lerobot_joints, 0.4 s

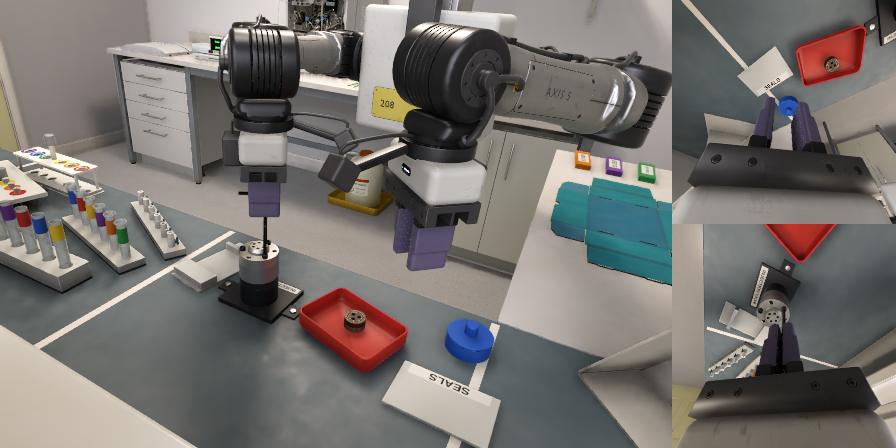R joints 95 -4 -88 42 92 -95 98, 660 30 166, 0 0 -100, 79 61 0, 3. L joints 95 27 -84 57 89 -99 -13, 681 247 189, 0 0 -100, -68 -73 0, 24. Torso joints 223. Base. Camera 1070 363 414, -78 -43 -46, -51 86 6
{"right_j1.pos": 94.6, "right_j2.pos": -3.6, "right_j3.pos": -87.8, "right_j4.pos": 41.7, "right_j5.pos": 91.6, "right_j6.pos": -94.7, "right_j7.pos": 97.6, "right_grip.pos": 4, "left_j1.pos": 94.8, "left_j2.pos": 27.2, "left_j3.pos": -84.5, "left_j4.pos": 56.6, "left_j5.pos": 89.1, "left_j6.pos": -98.9, "left_j7.pos": -13.2, "left_grip.pos": 26, "t1.pos": 222.9, "forward.pos": 0.0, "left.pos": 0.0, "turn_left.pos": 0.0}

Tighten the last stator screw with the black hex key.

{"right_j1.pos": 95.4, "right_j2.pos": -3.6, "right_j3.pos": -89.9, "right_j4.pos": 41.6, "right_j5.pos": 93.8, "right_j6.pos": -93.9, "right_j7.pos": 148.7, "right_grip.pos": 0, "left_j1.pos": 94.8, "left_j2.pos": 27.2, "left_j3.pos": -84.4, "left_j4.pos": 56.6, "left_j5.pos": 89.2, "left_j6.pos": -99.0, "left_j7.pos": -13.2, "left_grip.pos": 26, "t1.pos": 221.9, "forward.pos": 0.0, "left.pos": 0.1, "turn_left.pos": 0.0}
